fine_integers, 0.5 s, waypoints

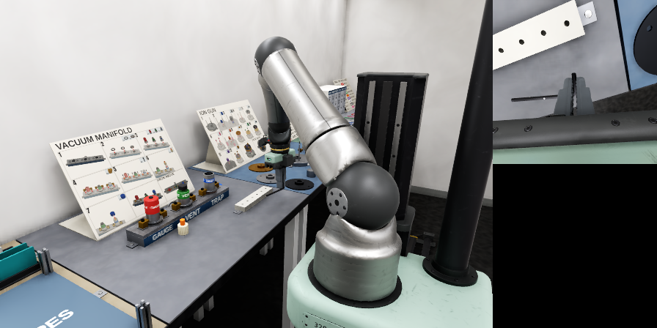R -412 -368 55, -1 5 -100, -96 26 2, 4. Base. Camera 582 109 494, -81 -50 -31, -53 85 -1
-41177,-36753,5454,-18895,24740,718,427,0,0,0

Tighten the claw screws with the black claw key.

-34582,-42179,5832,-6195,29818,4617,38,3,3,-2
